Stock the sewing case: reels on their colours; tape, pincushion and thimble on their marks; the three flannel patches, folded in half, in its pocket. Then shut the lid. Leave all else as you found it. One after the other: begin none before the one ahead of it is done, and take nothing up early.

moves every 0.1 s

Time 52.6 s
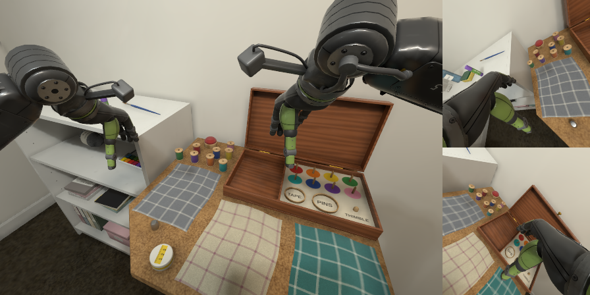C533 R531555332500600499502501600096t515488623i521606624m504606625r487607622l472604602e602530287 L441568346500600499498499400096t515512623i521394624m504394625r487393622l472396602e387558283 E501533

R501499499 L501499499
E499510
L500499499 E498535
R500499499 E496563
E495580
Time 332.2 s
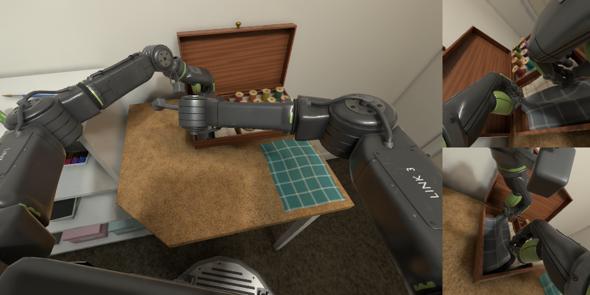C552 R493613361506597523527476593000t518543622i523554625m506546625r487547622l472549609e557560304 L488612390507598519409514460000t517452620i524444626m505462621r487453622l473451609e417568312 E509552

R513506501e511506499 L512508501
R512505501e509507499 L512507501
R511505501 L510505501
R508504501 L508503500
R506502500 L505502500
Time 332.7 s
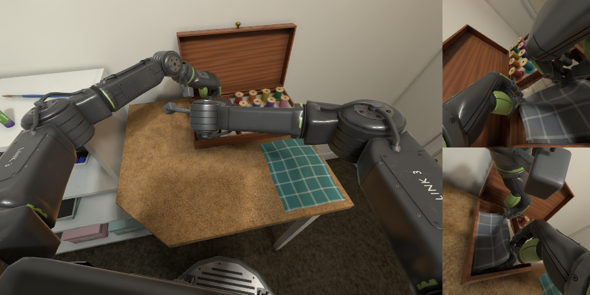C552 R498616362506597523527476593000t518543622i523554625m506546625r487547622l472549609e562563303 L492616391507598519409514460000t517452620i524444626m505462621r487453622l473451609e422570314 E509552

L503501499
hold
hold
hold
R502499500t501521490i497486494m498493496r500501500l500501500 L502498500t501485492i496516494m500498501r500498500l499498500
R503499500t499507496i498496497m498503498r500508500l499507501 L503498500t499499499i497505497m499489503r500493500l498492501
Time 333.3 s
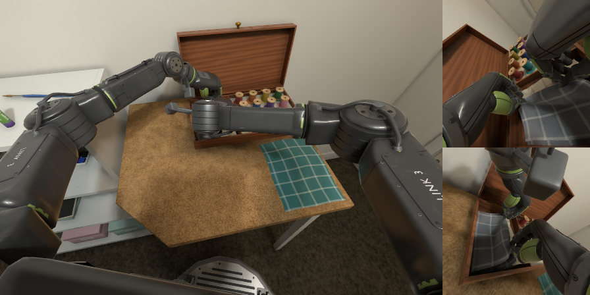C552 R499616362507597523527476593000t518543622i523554625m505546625r487548622l472549609e562563303 L493617391507598519409514460000t517452620i525444626m505462621r487453622l472451609e423571314 E509552

R504498500t498490501i498508499m499514500r500515500l500516500 L504498499t498515503i497495499m499476505r499483500l499484501
R504498499t498484503i499511500m500519501r500517500l501514500 L503498499t498521504i498490500r500486500l500482500
R503498499t498481503i499511500m500517500r500511500l501511499 L503498500t498525505i497490500m499482505r501492499l501488499
R503499499t499490502i500506501m500509500r500506500l501506499 L503498500499500500500t499513502i499494500m500490501r501494500l501494499
R503499500t500497500l500504500 L504499499t500503500
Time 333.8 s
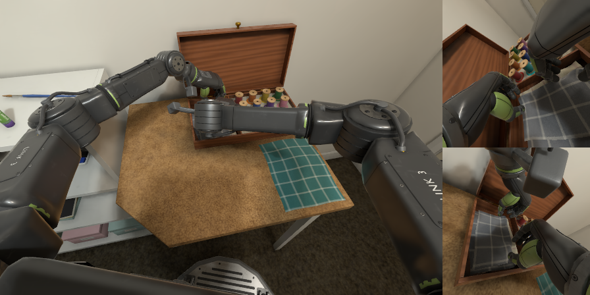C552 R501616362507597523527476593026t515526625i521567625m504567625r487566622l473567609e564562303 L495616391507598518409514460025t515475624i521433625m504437625r488435621l472431609e424570314 E509552

R503498500500501500500l500502500 L504499499
R503498499
hold
R501499499
hold
L501498499
R502496499 L502495499
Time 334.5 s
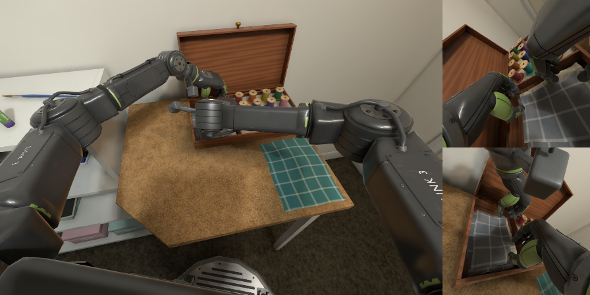C552 R501616363507597523527476593025t515527624i521567625m504567625r487567622l472569609e564562303 L495616392507598518409514460025t515473624i521433625m504434625r488433622l472431609e425570315 E509552

R504493499 L503492498
R506488498 L504488497
R507485498500499500500 L505485497e500491501
R508483497499498500500 L505482496501500501500e500487503
R509481497 L504480495e498489501
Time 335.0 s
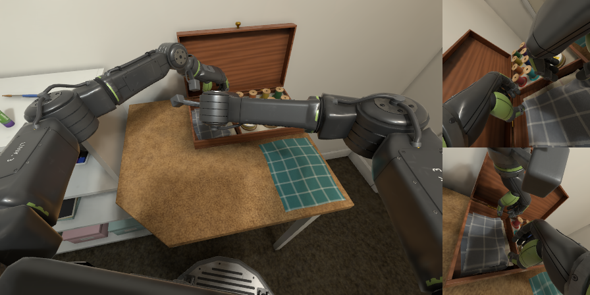C552 R504610362507597523526476594025t515527624i521567625m504567625r487567622l472569609e568559303 L497610391507598518409514460025t515473624i521433625m504434625r488433622l472431609e425566315 E509552

R510480496498498501500 L502479493
R510481495497497501500 L500480491
R510483495497497501500 L500481491
R509485495497497500500 L500484492
R507488496498497500500 L500488494
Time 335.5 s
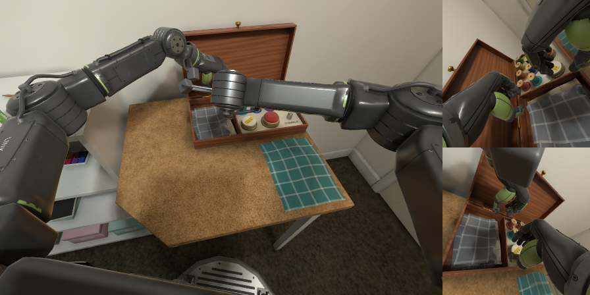C552 R509601360505598518522481596025t515527624i521567625m504567625r487567622l472569609e575553302 L497600387507598519409514460025t515473624i521433625m504434625r488433622l472431609e421562315 E509552

R505492497 L499491496
R502495498499499501500 L500494497
R501498499
hold
hold
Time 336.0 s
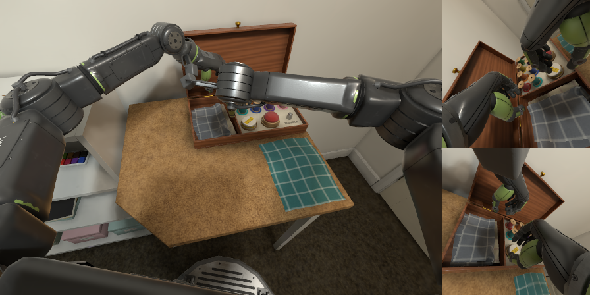C552 R510599360503599517520483596025t515527624i521567625m504567625r487567622l472569609e577552301 L497598386507598519409514460025t515473624i521433625m504434625r488433622l472431609e420561315 E509552

hold
hold
R506498496500499500500t500490500i500510500m500510500r500510500l500510500 L503499496500499500500t500509500i500490500m500490500r500490500l500490500
R512497492499498501500 L506498493499497500500
R520496488499496502500 L510497489499496500500
R526496486499494502500i500502500 L513496486499496500500
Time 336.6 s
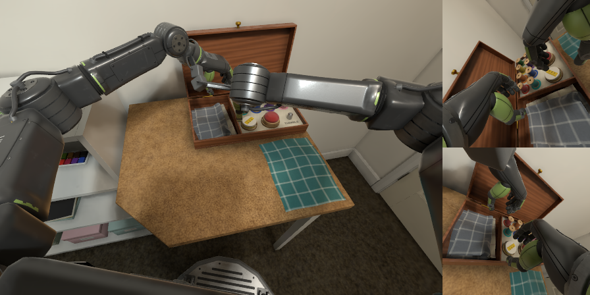C552 R516598356501599516516484597044t515518624i521576626m504576625r487576622l472578609e583552299 L500598383506598518411513456043t515482624i521424625m504424625r488424622l472421609e420560315 E509552

R532496484498492503500 L515496483498495501500
R535495482497492504500 L516496480497493501500
R537495482497492504500 L517496478498493500500
R536496482497491503500 L517496478498494500500e504492502
R536496483497491503500 L516496478497494500500
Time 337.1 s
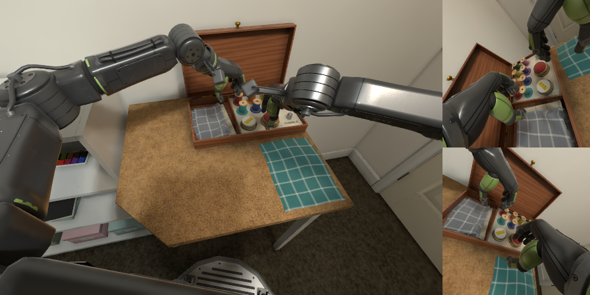C552 R533597348493599511503489599044t515517624i521576626m504577625r487577622l472579609e606552286 L507596374503599514416511447044t515482624i521423625m504424625r488423622l472421609e420557315 E509552

R536495485497491503500 L516496477497493501500
R536496486497492503500 L516497476498493501500
R535496487497492503500 L517496474498493500500
R532499489498492501500 L517499473497494500500
R529502491499492499500 L518503472497494500500
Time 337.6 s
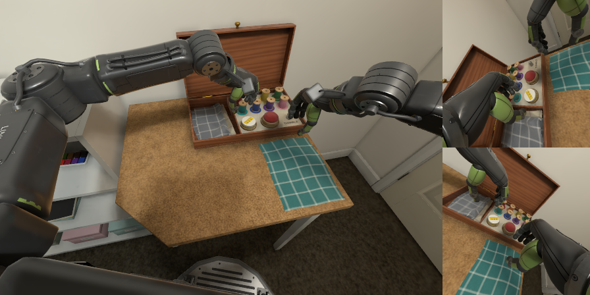C552 R552595341487599504487494599044t515517624i521576626m504577625r487577622l472579609e623552268 L516595360501600510424507436044t515482624i521423625m504424625r488423622l472421609e424555317 E509552

R526506492499492498500 L520506471498493500500
R524508494499493497500 L521508470498493500500
R523509494499493496500 L523509470497493499500e522500505
R521508493500493496500e504503492 L524508471497493499500e524500504
R520508493500493496500e506500486 L524507471497494500500
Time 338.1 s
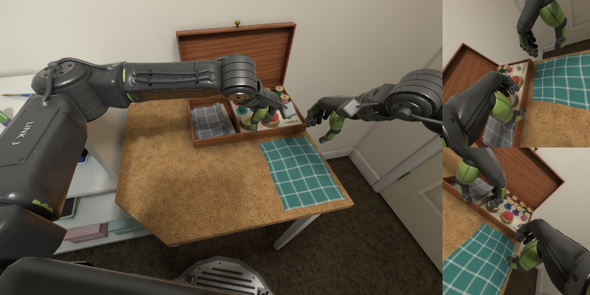C552 R567600337493600501472497596044t515517624i521576626m504577625r487577622l472579609e628554257 L530600343500600505434504425044t515482624i521423625m504424625r488423622l472421609e435555319 E509552

R520507493500493496500 L524508471498494500500
R520509493500493496500 L525510471498493500500
R518509492500493496500 L526509472497493500500
R513513491499494497500 L523512475498494500500
R509517492499495497500 L518518478499495499500
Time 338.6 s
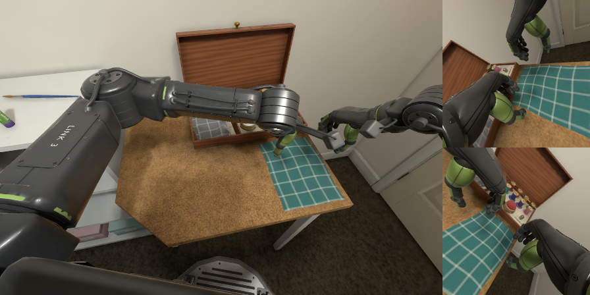C552 R576607334499600500460500592044t515517624i521576626m504577625r487577622l472579609e631555250 L543607328500600501443500418044t515482624i521423625m504424625r488423622l472421609e451559320 E509552

R502522492500497498500 L511522485499496499500
R497524493500498499500 L505524491499497500500
R495519494 L502520495500498500500
R496513496 L501514496e504504499
R498507497 L500506497e502500500
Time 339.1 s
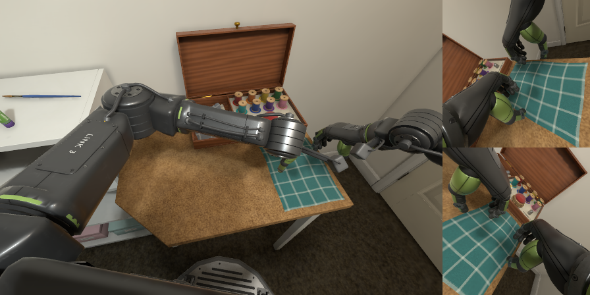C552 R576617331500600500457500590044t515517624i521576626m504577625r487577622l472579609e631558248 L546617325500600500447500415044t515482624i521423625m504424625r488423622l472421609e457565319 E509552

Le501500500
hold
hold
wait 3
R498499500 L498499499
R497499500 L497500500
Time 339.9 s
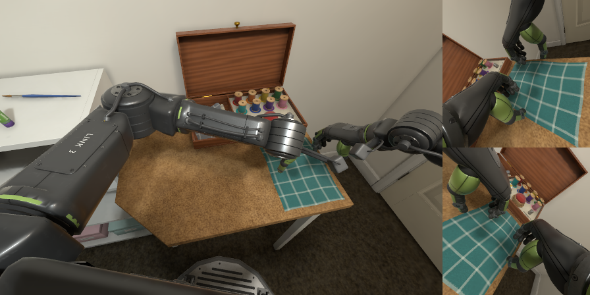C552 R576618331500600500457500590044t515517624i521576626m504577625r487577622l472579609e631558248 L546618324500600500447500415044t515482624i521423625m504424625r488423622l472421609e457565319 E509552

hold
hold
hold
R499502499 L500501498
R499505499 L500505498
R499509500 L500509498
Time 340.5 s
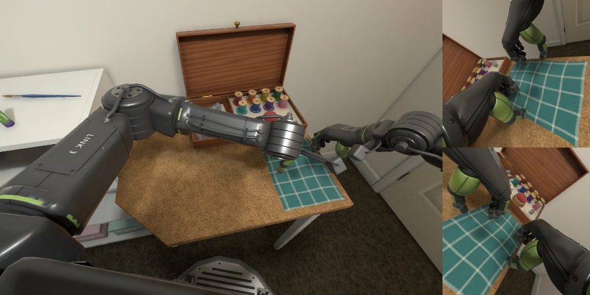C552 R576619331500600500457500590044t515517624i521576626m504577625r487577622l472579609e631559248 L546618324500600500447500415044t515482624i521423625m504424625r488423622l472421609e457566319 E509552

R500513500500499500500 L500512498
R500515500 L500513497
R499514499 L500512497
R499510499 L500510498
R499506499 L499507498
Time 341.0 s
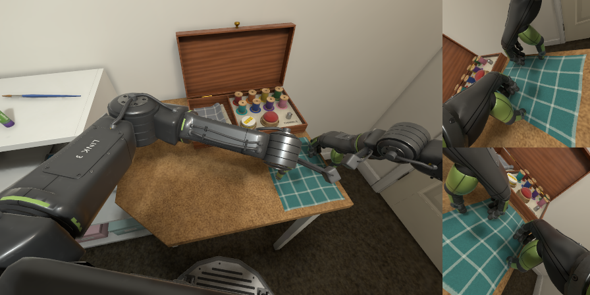C552 R576626331500600500456500590044t515517624i521576626m504577625r487577622l472579609e631561249 L547626323500600500447500415044t515482624i521423625m504424625r488423622l472421609e458570318 E509552

R499503499
hold
hold
L499499500
R499500500 L499501500
R499502500 L499503499
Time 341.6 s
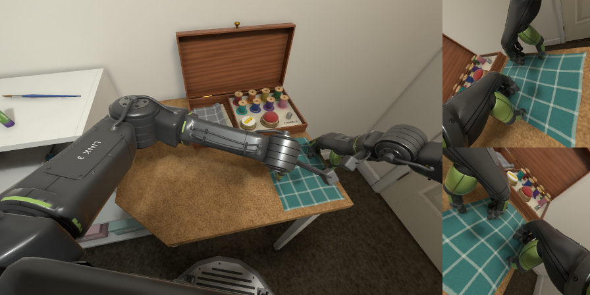C552 R576628331500600500456500590044t515517624i521576626m504577625r487577622l472579609e631562249 L547627323500600500447500415044t515482624i521423625m504424625r488423622l472421609e458571318 E509552

R499503499 L499503499
R499503499 L499504499
R499504499
Lt500500501
L499504499i500500501
Rt501501501 Lm500499501
Ri501501500
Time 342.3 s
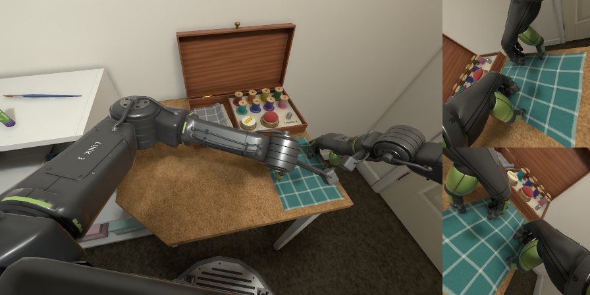C552 R576628332500600500456500590045t515517624i521576625m504577625r487577622l472579609e631562250 L547627324500600500447500415043t515482625i521424626m504424625r488423622l472421609e458571318 E509552

Lt501501500
Ri500501500 L499504499500500500500
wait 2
Rt501506500i500495500m500495500r500495500l500495500 Lt500495500i500506500m500505500r500505500l500505500
hold
Ri500495500r500495500l500495500 Li500507500m500506500r500505500l500505500
R500503499t501501500i500494500m500496501r500494500l500495500 Lt500494500i500503500m500506500r500505500l500505500
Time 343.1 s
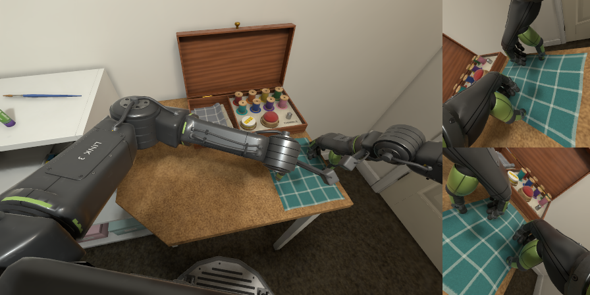C552 R576628332501600500456501590040t514518625i521573626m504572625r487572622l472574609e631562250 L547627324500600501447501415040t514482625i521425626m504429626r488428622l472426609e458571318 E509552

Ri500494500m500496501r500494500l500495500 Li500503499m500506500r500505500l500505500
Ri500494500m500495500r500494500l500495500 Lt501493500m500506500r500505500l501505500
Ri500493499m500494499r500494500l500495500 Lt501498499m500506499r500505500l501505500
R500504498i500492499m500494499r500494500l500495500 Lm500506500r500505500l500505500
Ri500492499m500495500r500494500l500495500 Lt501491498i500503499m500503499r500502500l500502500
